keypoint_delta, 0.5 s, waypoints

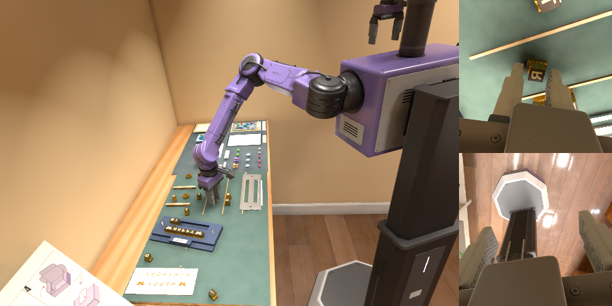R 580 230 1166, 0 100 0, 96 0 27, 94. L -137 691 850, 1 100 0, 57 0 82, 28. Base. Camera 729, -6 50 86, 99 11 0

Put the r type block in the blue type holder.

R500500500 L500497500484500477515500523 B500500500
